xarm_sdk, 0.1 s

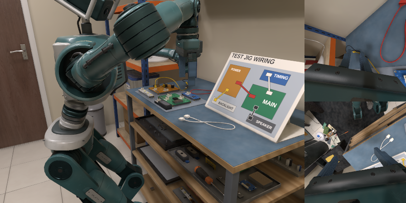R 357 -215 252, 0 0 -100, 0 100 0, 110. L 552 441 139, 49 69 -53, -6 -58 -81, 26. Base. Camera 180 -904 424, 9 94 -33, 99 -11 -4
right.set_servo_cartesian([356.8, -214.9, 252.0, -180.0, 0.1, -180.0])
right.set_gripper_position(850)
left.set_servo_cartesian([552.0, 441.2, 138.9, -122.9, -14.1, -26.6])
left.set_gripper_position(202)
base.move(0.0, 0.0, 0.0)

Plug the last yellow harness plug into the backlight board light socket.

right.set_servo_cartesian([356.8, -215.0, 251.9, -180.0, 0.1, -180.0])
left.set_servo_cartesian([554.0, 454.1, 131.1, -126.1, -24.3, -12.2])
